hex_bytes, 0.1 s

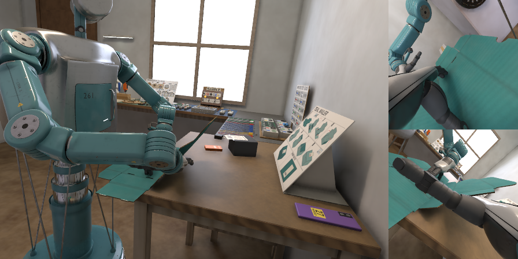R -26 326 604, 9 97 22, 31 -24 92, 96, tips 122 1 32, 27 145 96, 5 153 102. L -108 355 797, 18 98 -6, 27 1 96, 96, tips 16 37 106, 22 -130 107, 5 -130 108. Base. Camera 1152, 2 23 97, 100 -8 0

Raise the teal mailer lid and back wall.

89182678B8088317550008008008008008008008008008007ED7FC8007F46E5805000800800800800800800800800800800800800
